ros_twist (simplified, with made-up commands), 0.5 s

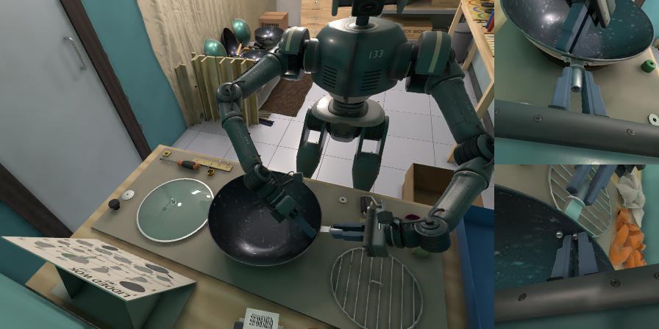R 601 -1 94, 23 81 -55, 56 35 75, 7. L 581 68 106, 1 -91 -42, -100 -1 -1, 14. Base. Camera 1004 55 748, -63 -35 -69, -40 91 -10

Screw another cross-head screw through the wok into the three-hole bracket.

right_twist: {linear: {x: 0.001, y: 0.000, z: 0.002}, angular: {x: -0.02, y: -0.10, z: 0.06}}
right_gripper: {position: 0.015}
left_twist: {linear: {x: 0.000, y: 0.000, z: 0.000}, angular: {x: 0.00, y: 0.00, z: 0.00}}
left_gripper: {position: 0.000}
cmd_vel: {linear: {x: 0.000, y: 0.000}, angular: {z: 0.000}}
